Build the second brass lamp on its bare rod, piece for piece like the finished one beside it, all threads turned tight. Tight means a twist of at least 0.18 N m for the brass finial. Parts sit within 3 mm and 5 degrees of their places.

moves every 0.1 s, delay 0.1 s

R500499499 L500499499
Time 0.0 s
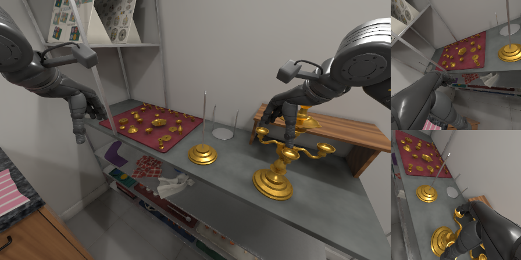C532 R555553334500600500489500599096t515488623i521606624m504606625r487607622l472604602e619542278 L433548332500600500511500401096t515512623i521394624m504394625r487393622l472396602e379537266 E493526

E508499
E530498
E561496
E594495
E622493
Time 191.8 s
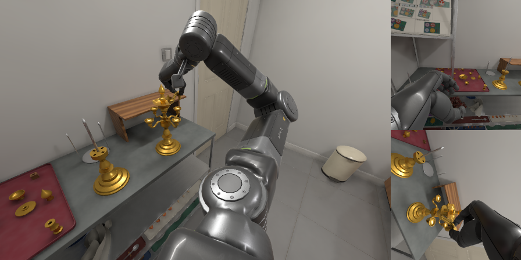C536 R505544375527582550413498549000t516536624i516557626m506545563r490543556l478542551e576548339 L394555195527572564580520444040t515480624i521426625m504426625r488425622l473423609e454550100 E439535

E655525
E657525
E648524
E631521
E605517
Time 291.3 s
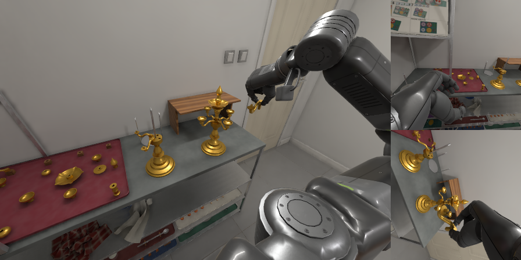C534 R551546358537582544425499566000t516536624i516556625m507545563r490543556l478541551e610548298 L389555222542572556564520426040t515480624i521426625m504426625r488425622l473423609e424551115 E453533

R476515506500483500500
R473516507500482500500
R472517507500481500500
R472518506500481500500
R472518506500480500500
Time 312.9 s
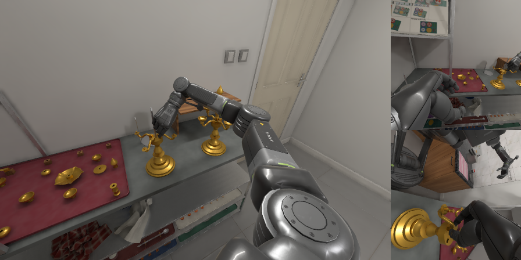C534 R463593379451586512481503402000t516536624i516557625m507545563r490543556l478541551e546561352 L389555221542572556564520426040t515480624i521426625m504426625r488425622l473423609e425551115 E453533

R500505501498500502500
R500505501498501501500
R500505501498501501500
R500504500
R500503500499500501500
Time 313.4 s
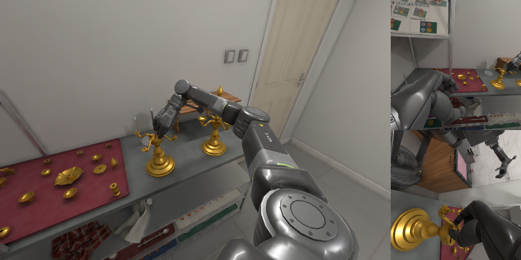C534 R463596380449586510480500402000t516536624i516557625m507545563r490543556l478541551e546563351 L389555221542572556564520426040t515480624i521426625m504426625r488425622l473423609e424551115 E453533

Rt502528487
hold
hold
hold
R500500500500501500500
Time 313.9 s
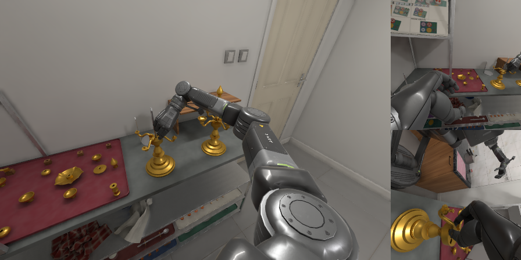C534 R463597380449585510480499402000t516536624i516557625m507545563r490543556l478541551e546563351 L389555221542572556564520426040t515480624i521426625m504426625r488425622l473423609e424551115 E453533

R499500500500502500500
R499500499500505500500
R499500498500509500500
R498500496500513500500e516497498
R497500495500516500500e520496496
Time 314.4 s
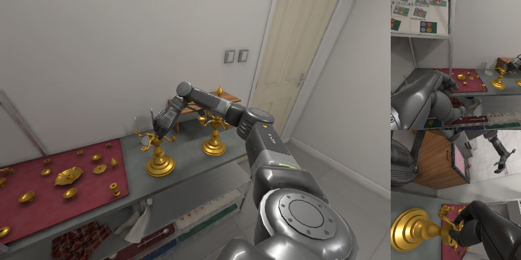C534 R463597379450585517468500405000t515536624i516557625m507545563r490543556l478541551e551563350 L389555221542572556564520426040t515480624i521426625m504426625r488425622l473423609e424551115 E453533

R497500495500518500500
R497500495499518500500
R497500495499516500500
R496500496500514500500
R496500497500514500500
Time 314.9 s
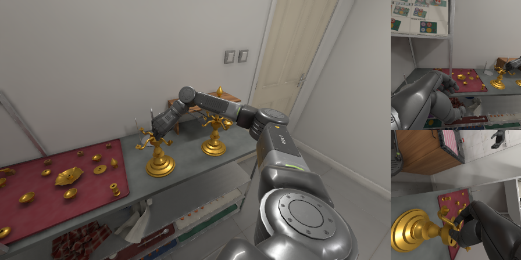C534 R462597377458585530441500419000t515536624i516557625m507545563r490543556l478541551e560562348 L389555221542572556564520426040t515480624i521426625m504426625r488425622l473423609e424551115 E453533

R496500497500515500500
R496500497500516500500
R495500497500516500500
R495500497500515500500
R495500498500513500500
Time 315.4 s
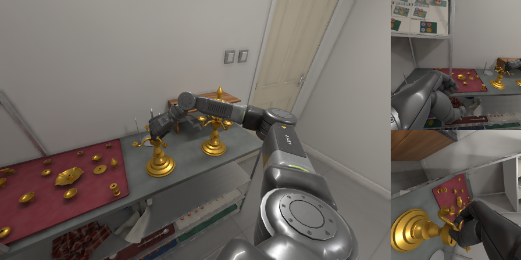C534 R460597376468585541420500439000t515536624i516557625m507545563r490543556l478541551e564561347 L389555221542572556564520426040t515480624i521426625m504426625r488425622l473423609e424551115 E453533

R495500498500514500500
R495500498500516500500
R494500498500516501500
R494500499500515501500e498495501
R495500499499514500500
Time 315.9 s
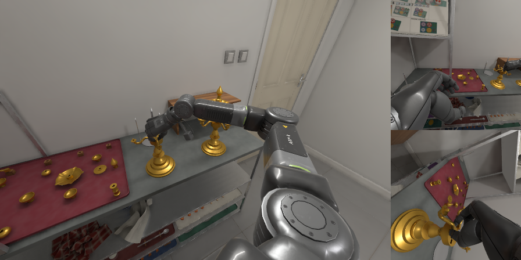C534 R458597375480585549407499464000t515536624i516557625m507545563r490543556l478541551e564560347 L389555221542572556564520426040t515480624i521426625m504426625r488425622l473423609e424551115 E453533

R494500499499514499500
R494500499500516500500
R494500500500517500500
R494500500500515500500
R494500501500513500500
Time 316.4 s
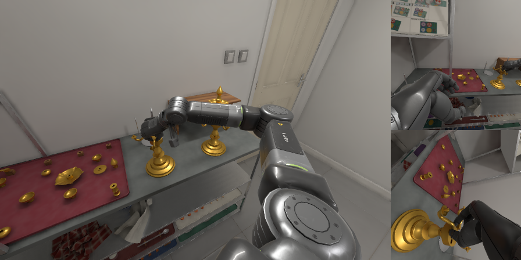C534 R456597375495585552400499491000t515536624i516557625m507545563r490543556l478541551e560559349 L389555221542572556564520426040t515480624i521426625m504426625r488425622l473423609e424551115 E453533

R494500501500514500500
R494500501500516500500
R493500501500518500500
R493500502500518500500
R494500502500515500500
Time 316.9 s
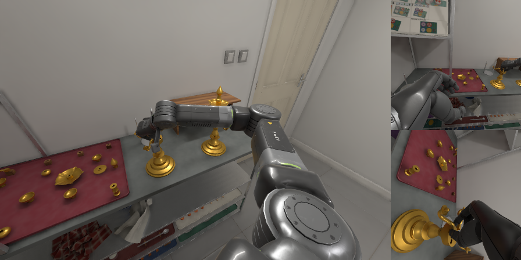C534 R454597375510585551402499520000t515536624i516557625m507545563r490543556l478541551e551559351 L389555221542572556564520426040t515480624i521426625m504426625r488425622l473423609e424551115 E453533

R496500502500511500500
R497500501500506500500
R499500501499503499500t502522491i504477490
R499500501t500508498i501492498
Rt500499500i499500500
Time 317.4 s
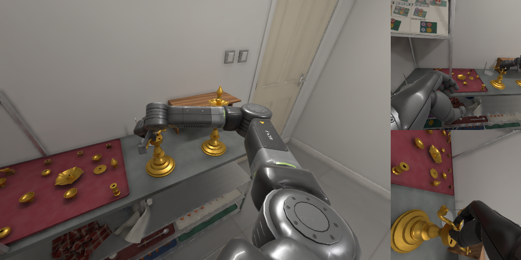C534 R453597375516585550405499531000t515536624i517557626m507545563r490543556l478541551e547560352 L389555221542572556564520426040t515480624i521426625m504426625r488425622l473423609e424551115 E453533

R500501501500500500500t500499500i499501500
Rt500499499i500502499e502496500
R500500501t500498499i500502499
Rt500495500i499506500m500500502r500499501l500499501
Rt500494501i499506500r500500503l501498503
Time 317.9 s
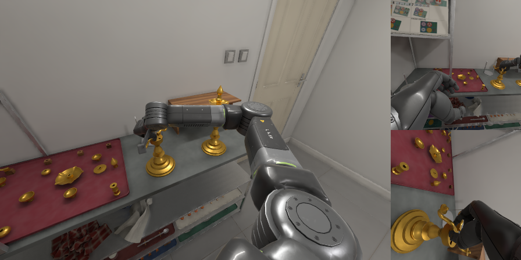C534 R453596375516585550405499531006t515532623i516561625m507545563r490543556l478541551e547558352 L389555221542572556564520426040t515480624i521426625m504426625r488425622l473423609e425551115 E453533

Rt500496501i499504500m500499507r500498506l501498505
Rt500499501i500501500m500499504r500499503
Rm500497505r500497504
Rt500501500m500499504r500499505l500500502
hold
